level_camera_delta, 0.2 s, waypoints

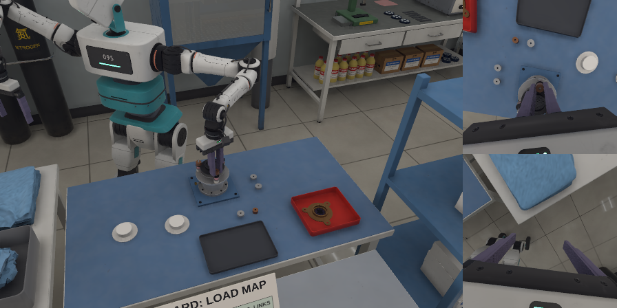R -878 842 1268, 0 100 0, -94 0 35, 128. L -58 927 1031, 0 100 0, -80 0 -60, 20. Base. Camera 1068, 0 63 77, 100 0 0

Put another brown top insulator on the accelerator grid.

R500500500 L499500500500500500480 B500500500
